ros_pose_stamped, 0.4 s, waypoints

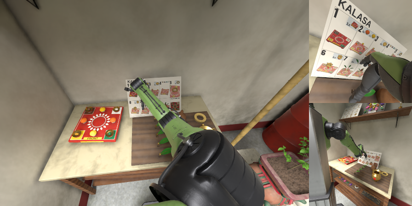R 539 -491 921, -17 10 -98, 34 -93 -15, 96, tips 15 -12 123, 24 105 125, 6 106 125, -10 40 66. Base. Head -50 45. Camera 102 -63 1531, 46 -54 -71, -77 -64 0
pose: {position: {x: 0.5385, y: -0.4913, z: 0.9212}, orientation: {x: -0.980, y: -0.176, z: 0.074, w: 0.062}}
gripper: {position: 0.0960}
thumb: {thumb_x: 0.0149, thumb_y: -0.0118, thumb_z: 0.1231}
index: {index_x: 0.0241, index_y: 0.1051, index_z: 0.1245}
middle: {middle_x: 0.0061, middle_y: 0.1057, middle_z: 0.1252}
ring: {ring_x: -0.0098, ring_y: 0.0399, ring_z: 0.0657}
base: {forward: 0.0000, left: 0.0000, turn_left: 0.000}
head: {pan: -0.872, tilt: 0.784}

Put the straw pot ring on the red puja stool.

pose: {position: {x: 0.5089, y: -0.5610, z: 0.9360}, orientation: {x: -0.998, y: 0.001, z: 0.038, w: 0.047}}
thumb: {thumb_x: 0.0154, thumb_y: -0.0116, thumb_z: 0.1235}
index: {index_x: 0.0233, index_y: 0.1057, index_z: 0.1247}
middle: {middle_x: 0.0061, middle_y: 0.1059, middle_z: 0.1252}
ring: {ring_x: -0.0098, ring_y: 0.0398, ring_z: 0.0659}
base: {forward: 0.0000, left: 0.0000, turn_left: -0.002}
